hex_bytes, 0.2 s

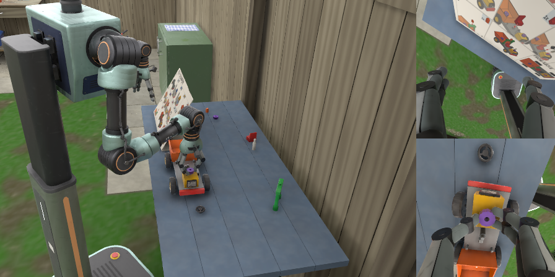R -36 860 1213, 0 100 0, -92 0 -40, 17, tips 0 -17 144, 12 18 146, -12 16 146. L -298 788 1769, 0 100 0, 67 0 -74, 126, tips 0 75 145, 12 -74 147, -12 -74 147. Base. Camera 1778, 2 51 86, 100 -4 0

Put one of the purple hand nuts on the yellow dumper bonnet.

80E8027F4802801D43FB2800800800800800800800800800800800800800800800000800800800800800800800800800800800800
